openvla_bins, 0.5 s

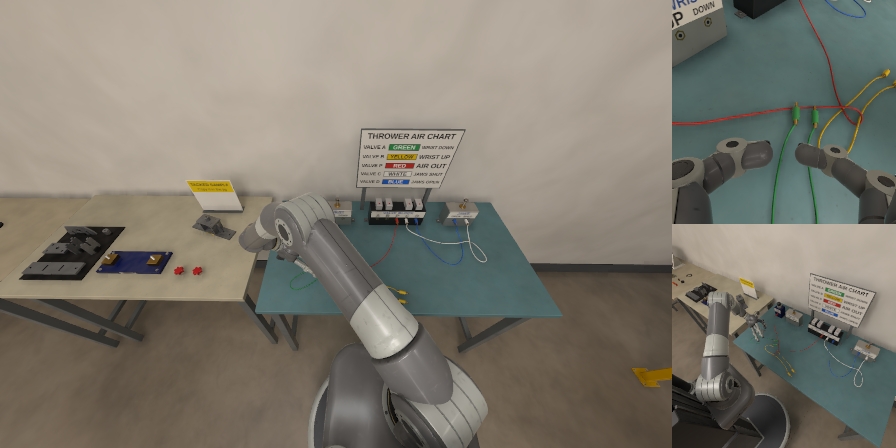R -96 125 971, 68 28 68, 50 51 -70, 21, tips 0 -23 157, 30 124 157, 0 21 160, -30 125 157. Base. Head 6 49. Camera 915, 0 -66 -75

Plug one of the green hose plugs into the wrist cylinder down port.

135 149 122 135 140 149 36 128 128 128 128 128 128 128 128 128 128 128 128 128 128 128 128 128
